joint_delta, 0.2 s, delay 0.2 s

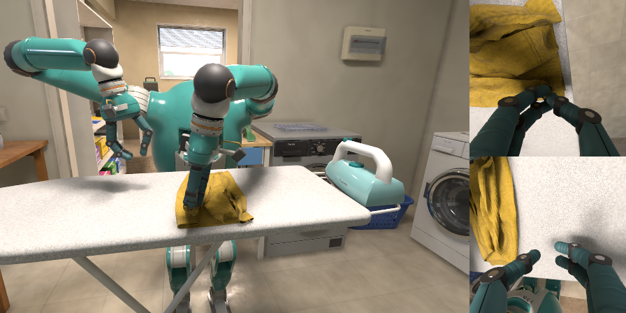R joints 148 89 -102 119 -57 76 -31, 428 -196 986, 1 23 -97, -6 -97 -23, 20, tips 0 -19 145, 12 18 146, -12 18 146. L joints 136 18 -106 33 -44 86 23, 616 -64 930, -10 -17 -98, 96 -27 -5, 0, tips 0 6 145, 12 -5 148, -12 2 146. Torso joints 368. Camera 1115 -94 1165, -94 22 -28, 22 98 2

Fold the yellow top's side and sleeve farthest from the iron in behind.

R500500500500500500500501t500499500i500500500m500501500 L496515497538497474522500t500473483i500523487m500519488
